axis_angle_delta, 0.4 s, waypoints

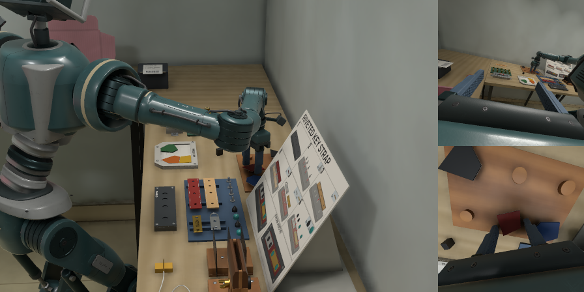R 430 -390 29, -1 0 -100, -39 -92 0, 54. L 307 377 263, 55 -83 -7, -83 -56 3, 110. Base. Camera -1020 -1356 882, 73 55 -41, 60 -80 1

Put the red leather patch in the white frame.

right position: 0.0 0.0 0.2; gripper: 3.8
